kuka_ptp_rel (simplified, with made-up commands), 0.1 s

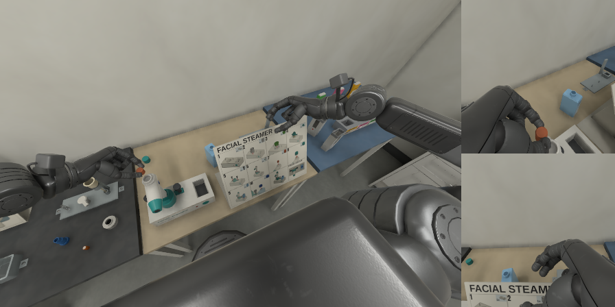R joints 108 108 -108 132 97 -38 45, 343 -304 346, 12 70 -71, 98 -17 0, 44, tips 15 17 125, 24 76 126, 7 76 125, -10 40 66, -21 39 59. L joints 109 70 -121 130 75 -26 64, 369 133 297, -15 -58 -80, -97 26 0, 6, tips 15 -32 124, 16 -60 125, 7 -45 62, -10 -42 56, -22 -42 51. Torso joints 370. Base. Head -23 54. Camera 58 -29 692, 53 -23 -81, -39 -92 0

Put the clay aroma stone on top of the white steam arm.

R: GRIP(44.5)
L: PTP_REL {A1 -0.17, A2 -0.14, A3 0.26, A4 0.96, A5 -1.95, A6 -1.06, A7 2.11}
L: GRIP(0.0)
